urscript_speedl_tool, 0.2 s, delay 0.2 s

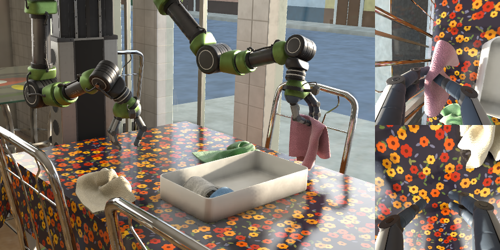R -185 524 1696, 0 100 0, -91 0 -42, 42, tips 0 -30 145, 12 29 147, -12 29 146. L 388 441 1674, 40 91 9, -73 38 -57, 5, tips 0 0 141, 12 -21 146, -12 -22 145. Base. Camera 1391, 0 26 97, 100 -2 0

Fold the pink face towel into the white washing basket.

speedl(in_tool([0.000, 0.000, 0.000, 0.00, 0.00, 0.00]), a=5) # right
rq_move(170) # right
set_thumb([0.000, 0.000, 0.000]) # right
set_index([0.000, 0.000, 0.000]) # right
set_middle([0.000, 0.000, 0.000]) # right
speedl(in_tool([0.002, 0.077, 0.035, 0.02, -0.20, 0.06]), a=5) # left
rq_move(255) # left
set_thumb([0.000, 0.000, 0.000]) # left
set_index([0.000, 0.000, 0.000]) # left
set_middle([0.000, 0.000, 0.000]) # left
set_base([0.000, 0.000, 0.00])
